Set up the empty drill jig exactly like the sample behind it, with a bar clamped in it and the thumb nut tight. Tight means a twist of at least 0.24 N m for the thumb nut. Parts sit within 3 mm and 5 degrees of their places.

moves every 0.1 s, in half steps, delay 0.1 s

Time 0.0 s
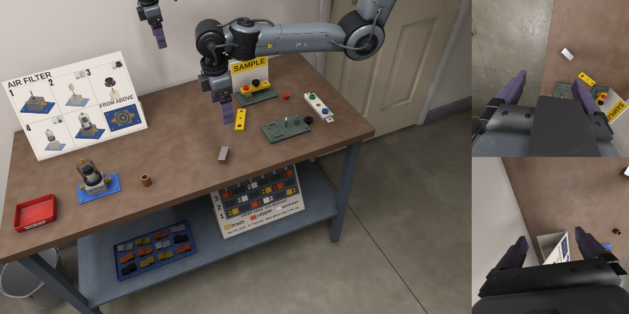C547 R419647534500600500534500406094e506603556 L475654438500600500466500594094e565611447

hold
B501503503
B503511511
B506522523
B509533534
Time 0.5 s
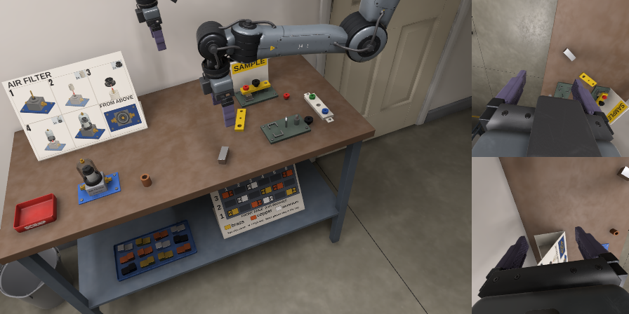C547 R419647528500600500536500407094e506603553 L477654433500600500464500593094e566611445

B512543544
B514551551
B514557557
B515560561
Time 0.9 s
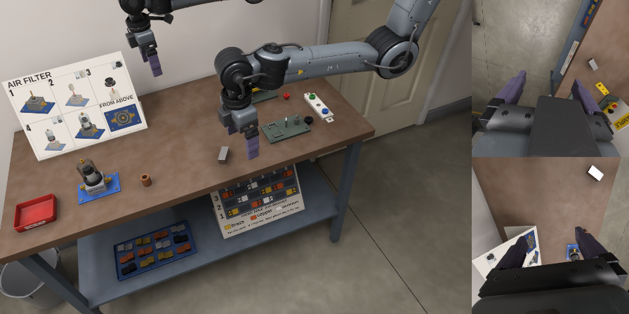C547 R420647484500600500549500413094e503603525 L491654399500600500451500587094e576611426

B515562563
B515562563
B515560561
B514555557
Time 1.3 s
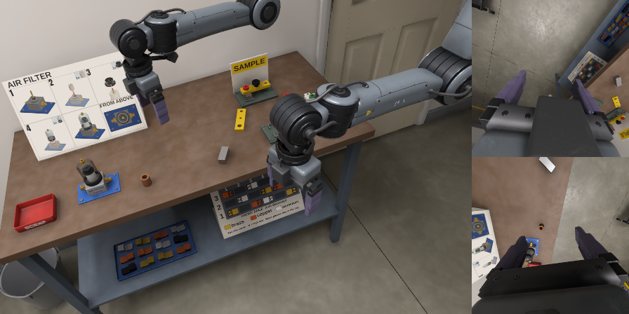C547 R432647426500600500565500424094e505603482 L519654356500600500435500576094e597611399

B512549550
B510541542
B509531532
B506520521
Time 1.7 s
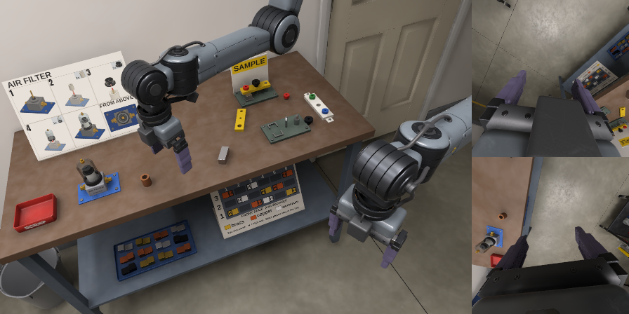C547 R449647385500600500575500434094e514603449 L545654328500600500425500566094e617611381

B503510510
hold
hold
hold
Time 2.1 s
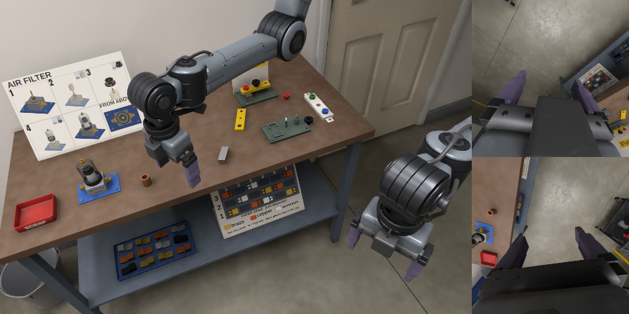C547 R453647378500600500577500436094e517603440 L550654323500600500423500564094e622611377

hold
hold
R498500500500498502500
R490502499500494506500
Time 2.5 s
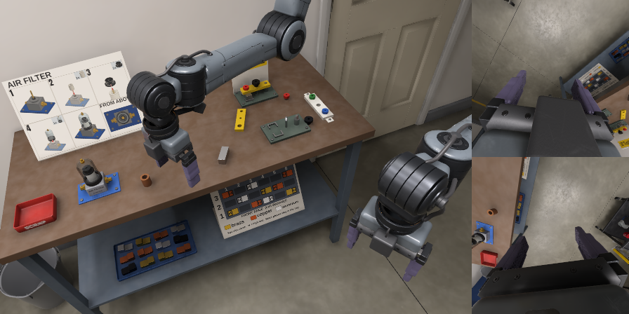C547 R453647378500600500577500436094e517603441 L550654324500600500423500564094e622611377

R479504494501486514500
R469504489502476522500
R463508485502466528500
R458514483505456534500
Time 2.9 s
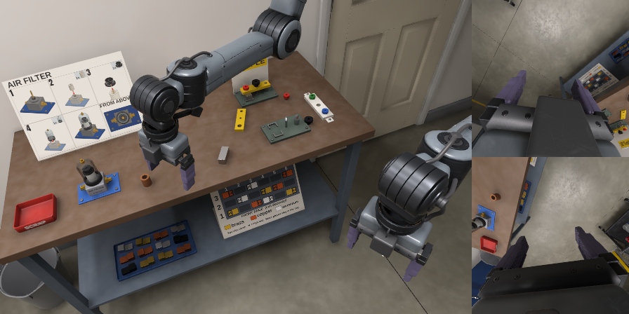C547 R447648376487599501584511448094e514603443 L550654323500600500423500564094e622611377

R460520481505446538500
R466526481507438538500
R477540484509432535500
R490556495513428531500e459488564
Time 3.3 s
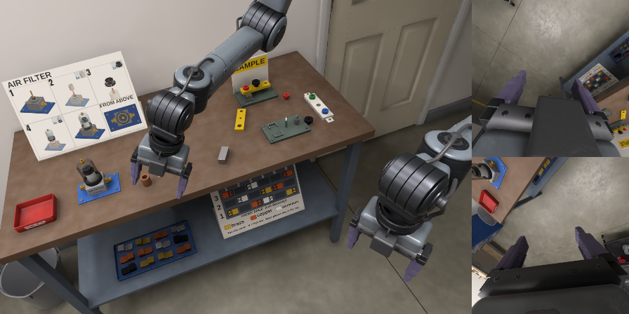C547 R439654371459591492591541494094e505601455 L550654323500600500423500564094e622611377

R505574512516424525500e456482570
R521592534519422516500e458478574
R535608561523422508500e460474578
R548618592524426500500e462470577
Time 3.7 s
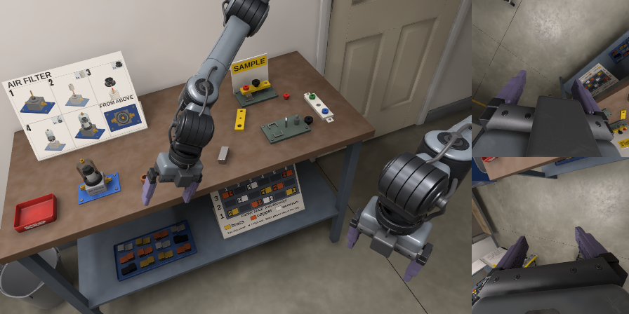C547 R441670376454586481575550544094e497598466 L550654323500600500423500564094e622611377

R556620624525430492500e466466577
R563614651529436484500e470462573
R562602671530446477500e471462567
R559584680528454476500e475462560
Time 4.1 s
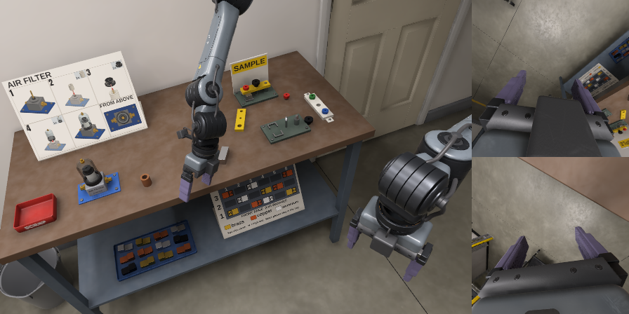C547 R453696405471594480545532584094e490591482 L550654323500600500423500564094e622611377

R557566680526462474500e480462554
R552546666524472474500e486466543
R542530643520480478500e489472535
R531516612515486483500e492478525
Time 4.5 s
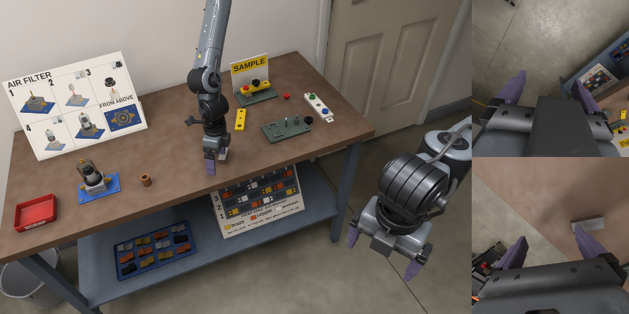C547 R465708443492599493525508596094e485583494 L550654324500600500423500564094e622611377

R520508577511492487500e495484516
R509504537505496494500e497494506
R505502512 L500500500
hold
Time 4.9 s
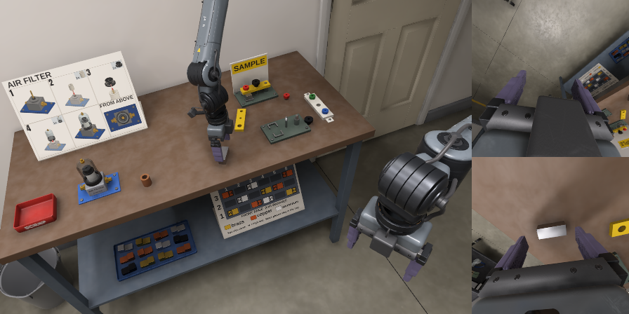C547 R468710457500600500520500598094e484579498 L550654324500600500423500564094e622611377

hold
R496514500502500500489
R494526502
R498530500
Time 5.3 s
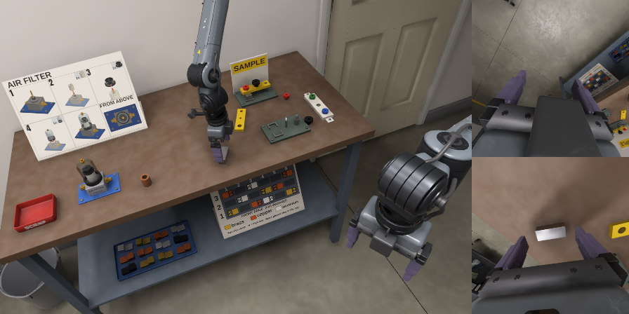C547 R468713457500600500520500598094e485581496 L550654323500600500423500564094e622611377

R498526500
R498516500
hold
hold
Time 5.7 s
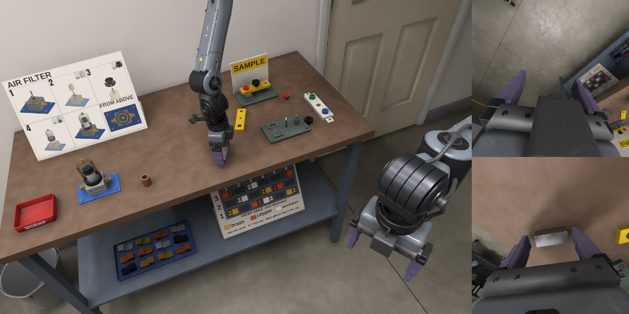C547 R468717457500600500520500598083e486584493 L550654323500600500423500564094e622611377

R500500500500500500460
R502500500500500500460
R500500500500500500460
R500500500500500500490
